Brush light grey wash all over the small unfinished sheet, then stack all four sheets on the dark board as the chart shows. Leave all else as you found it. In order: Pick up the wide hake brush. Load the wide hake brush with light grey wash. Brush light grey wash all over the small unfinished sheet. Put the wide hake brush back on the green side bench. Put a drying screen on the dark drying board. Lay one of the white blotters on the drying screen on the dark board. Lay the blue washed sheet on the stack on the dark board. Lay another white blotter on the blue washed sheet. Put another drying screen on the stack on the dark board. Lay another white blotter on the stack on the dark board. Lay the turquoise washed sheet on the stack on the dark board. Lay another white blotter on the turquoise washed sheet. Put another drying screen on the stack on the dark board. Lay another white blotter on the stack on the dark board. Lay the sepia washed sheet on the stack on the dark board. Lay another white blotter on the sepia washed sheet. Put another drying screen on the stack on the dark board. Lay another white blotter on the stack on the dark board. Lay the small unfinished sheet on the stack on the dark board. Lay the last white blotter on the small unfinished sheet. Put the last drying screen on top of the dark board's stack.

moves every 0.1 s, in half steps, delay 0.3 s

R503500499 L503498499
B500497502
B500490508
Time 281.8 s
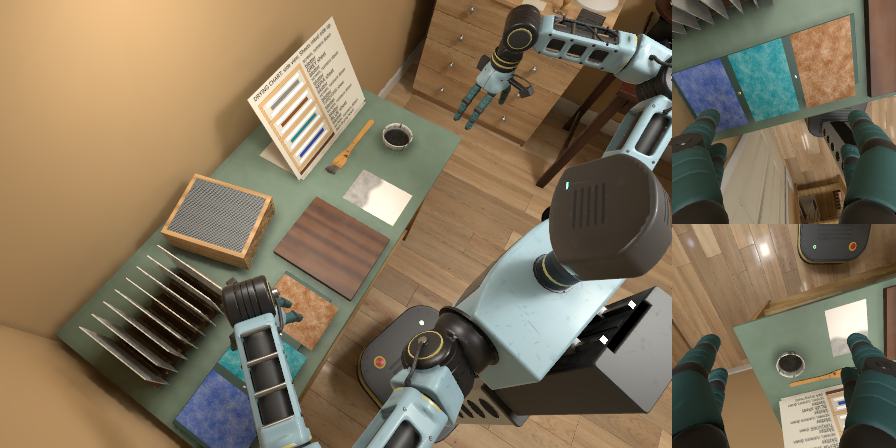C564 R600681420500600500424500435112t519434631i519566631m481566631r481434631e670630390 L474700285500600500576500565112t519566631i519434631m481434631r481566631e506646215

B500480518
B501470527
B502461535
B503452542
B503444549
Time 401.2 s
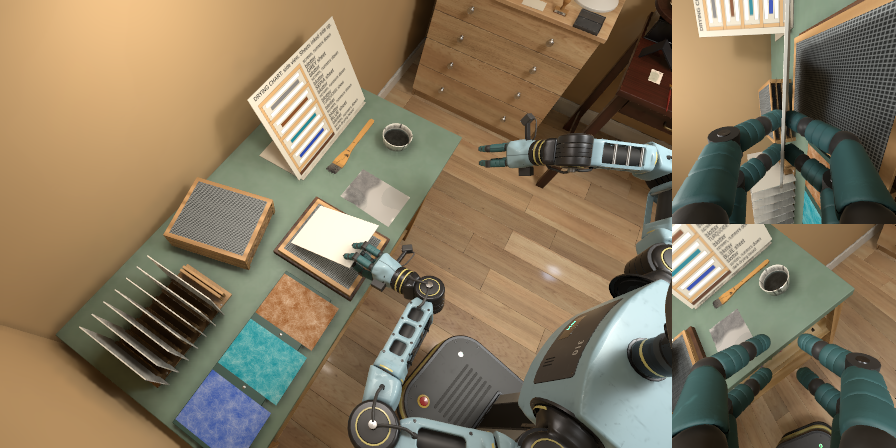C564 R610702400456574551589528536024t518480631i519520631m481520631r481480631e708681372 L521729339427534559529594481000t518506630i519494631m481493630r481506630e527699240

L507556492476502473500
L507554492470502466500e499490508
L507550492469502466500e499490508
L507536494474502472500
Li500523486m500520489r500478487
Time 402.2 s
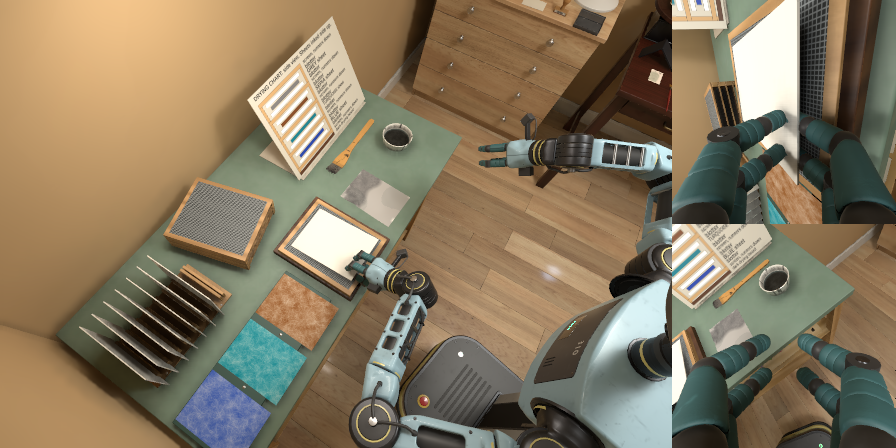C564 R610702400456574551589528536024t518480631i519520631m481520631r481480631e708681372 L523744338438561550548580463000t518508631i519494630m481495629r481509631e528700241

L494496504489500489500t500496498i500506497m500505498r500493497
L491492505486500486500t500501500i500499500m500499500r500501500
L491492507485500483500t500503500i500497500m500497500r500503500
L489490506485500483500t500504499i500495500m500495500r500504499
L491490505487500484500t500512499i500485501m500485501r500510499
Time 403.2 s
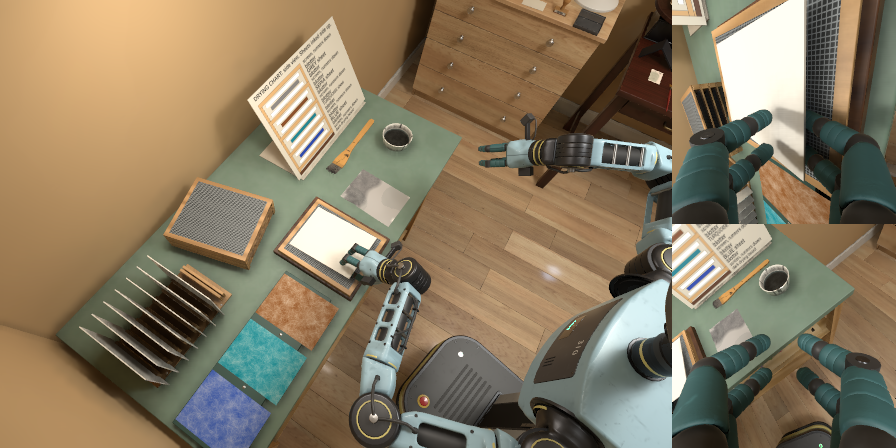C564 R610702400456574551589528536024t518480631i519520631m481520631r481480631e708681372 L522743339447574542558568454028t518523631i519478631m481479631r481522631e527697243

L530486473499500497500
L527466476r500499500e494482493
L523442481500500500500
L519422484501500503500
L517416485503500503500
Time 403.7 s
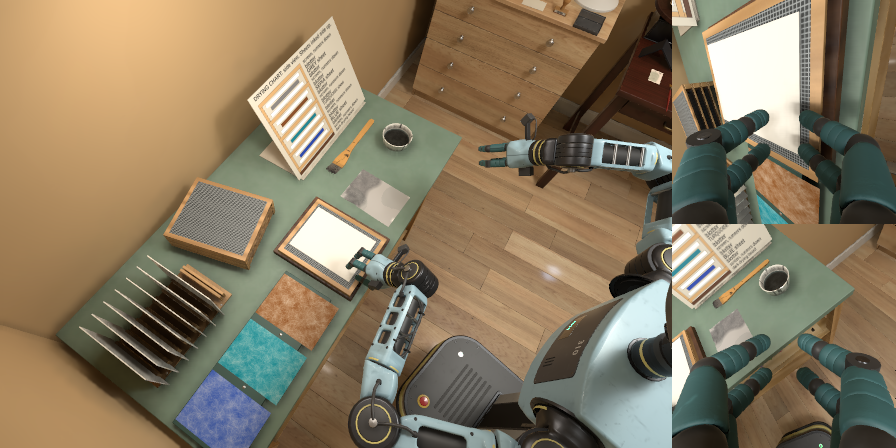C564 R610702400456574551589528536024t518480631i519520631m481520631r481480631e708681372 L527741335449576541559565453026t518521631i519479631m481479631r481522631e527697241

L511434489
hold
hold
hold
hold
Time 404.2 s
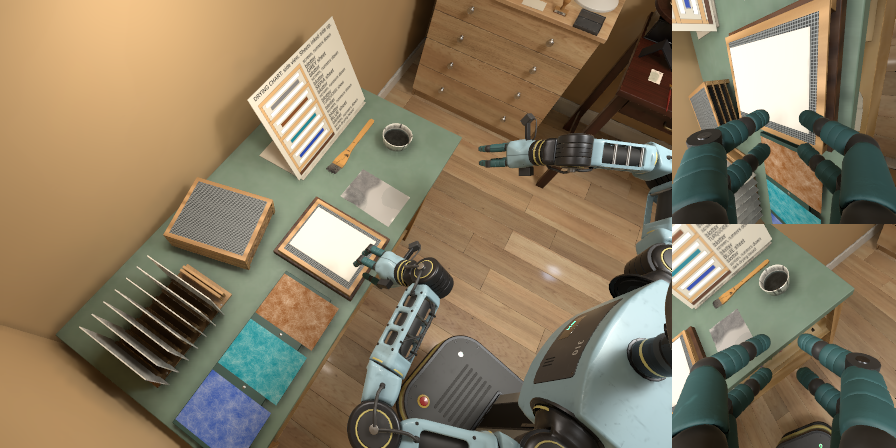C564 R610702400456574551589528536024t518480631i519520631m481520631r481480631e708681372 L530728333448575542558567454026t518521631i519479631m481479631r481521631e526692241

hold
L503498497e505520504
L503498499e512558503
Le524594505
Le537616511
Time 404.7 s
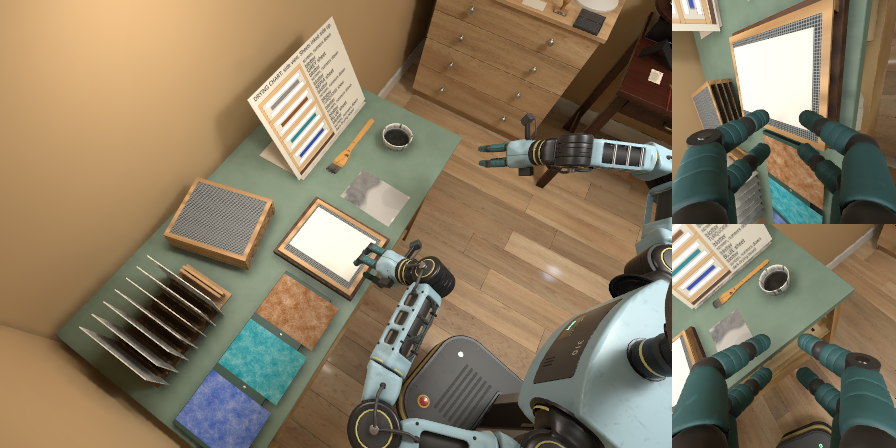C564 R610702400456574551589528536024t518480631i519520631m481520631r481480631e708681372 L530728333448575542558567454026t518521631i519479631m481479631r481521631e526692241

Le550626514
Le564628517
L498502495501498503500e579628523
L498502495e592622529
Le606614536
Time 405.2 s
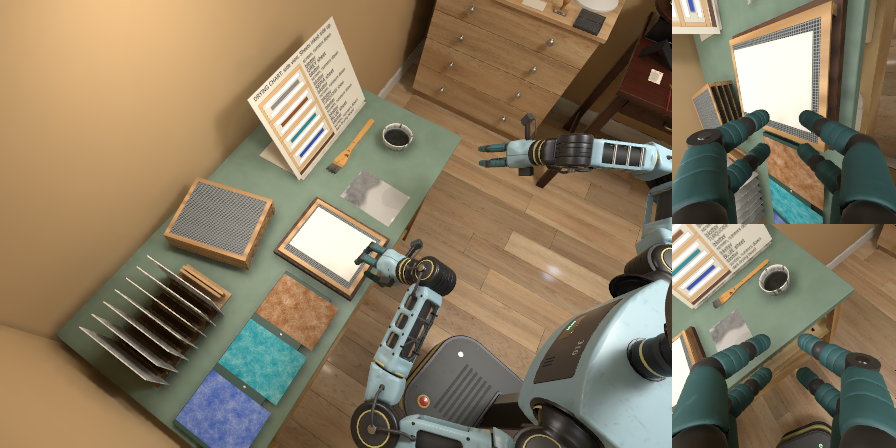C564 R610702400456574551589528536024t518480631i519520631m481520631r481480631e708681372 L530727333449575542558566453026t518521631i519479631m481479631r481521631e532711243

Le617604541
Le605580538
L499502493
hold
L500500496499498502500
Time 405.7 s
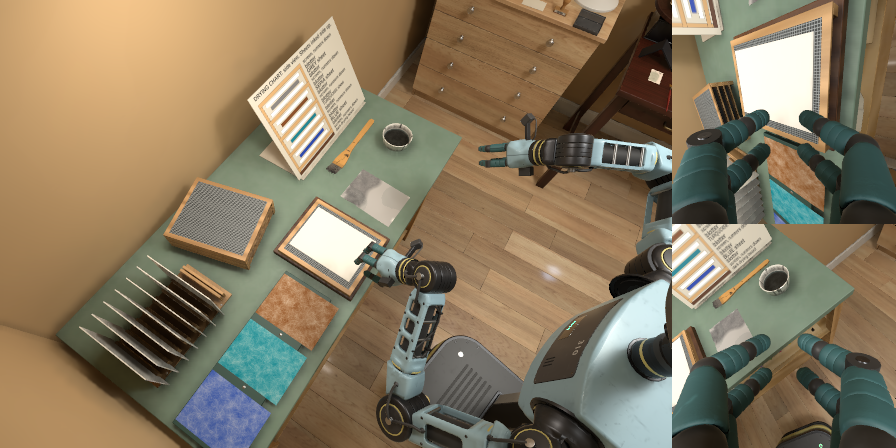C564 R610702400456574551589528536024t518480631i519520631m481520631r481480631e708681372 L530727333449575542558567454026t518521631i519479631m481479631r481521631e551732249

hold
hold
hold
B501500502
B502499510
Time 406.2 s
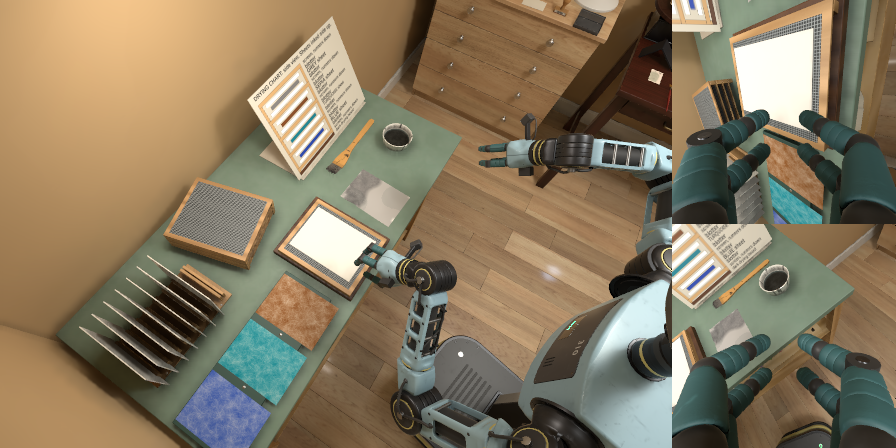C564 R610702400456574551589528536024t518480631i519520631m481520631r481480631e708681372 L530728333448574542558567454026t518521631i519479631m481479631r481521631e556735251

L499500497 B505497521
B508496533
B511495544
B513493554
B515492563
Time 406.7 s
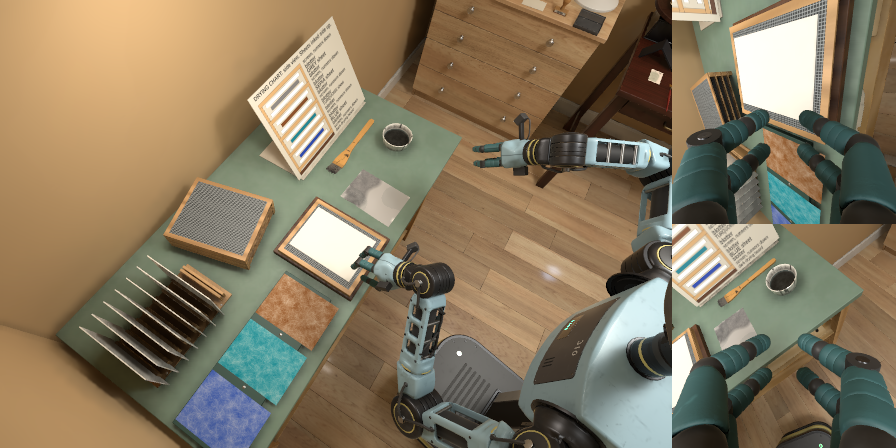C564 R602702399453574548587528541024t518480631i519520631m481520631r481480631e701681377 L526728328445574539560567457026t518521631i519479631m481479631r481521631e555735248

B516492570
B518492576
B519491581
B520490584
B520490584
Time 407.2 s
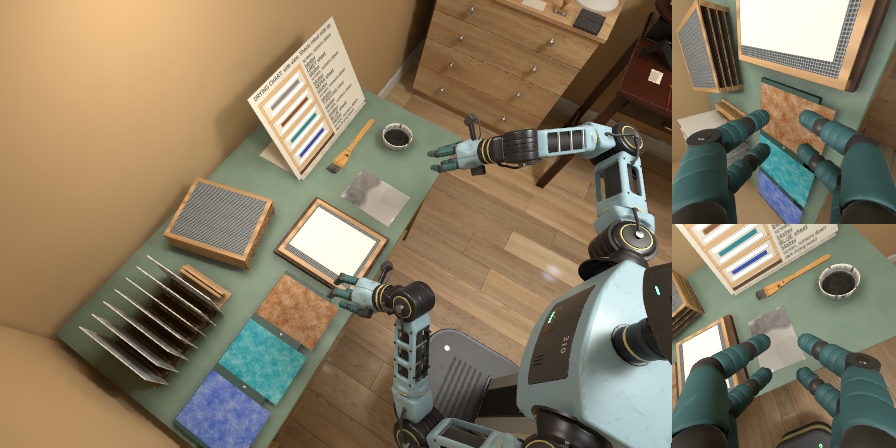C564 R568702394444574536576528559024t518480631i519520631m481520631r481480631e670681395 L510728308438574525569567472026t518521631i519479631m481479631r481521631e557735235

B521491583
B520491581
B519491577
B517492571
B515493564
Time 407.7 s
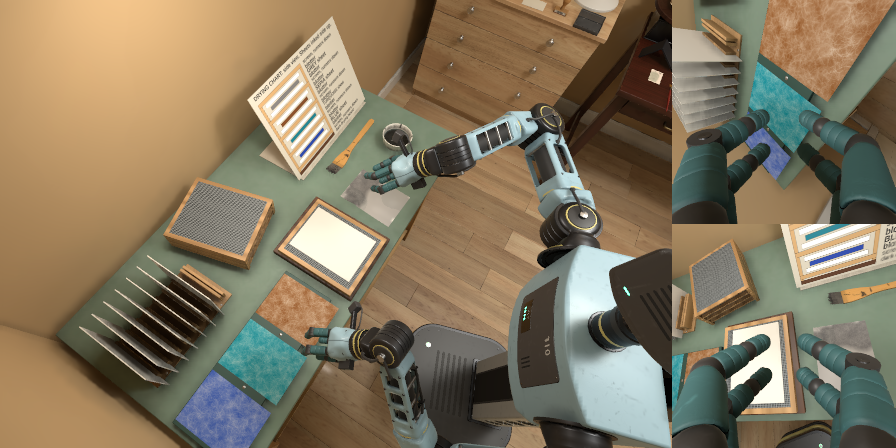C564 R527702375436574519555528579024t518480631i519520631m481520631r481480631e624681406 L496728276433574506574567493026t518521631i519479631m481479631r481521631e562735221

L503498497 B513494556
B511494546
B508496535
B505497524
B503498512
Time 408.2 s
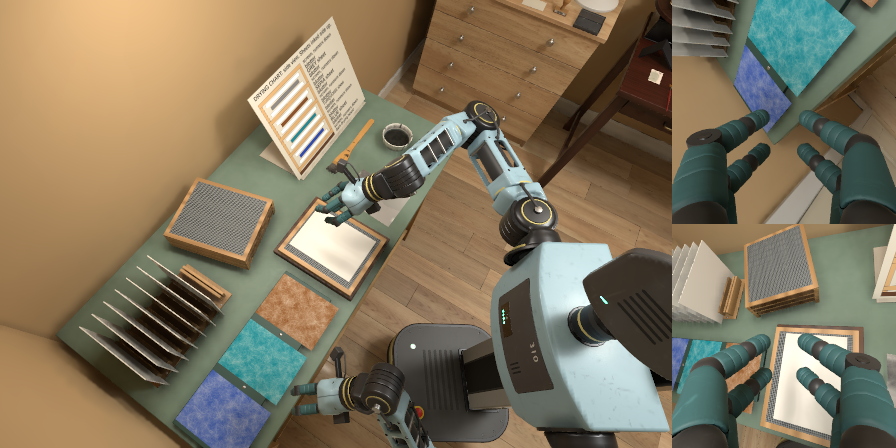C564 R501702354433574504537528589024t518480631i519520631m481520631r481480631e590681405 L493728250434574492574567509026t518521631i519479631m481479631r481521631e569735211

hold
hold
hold
hold
L460500497501512503500
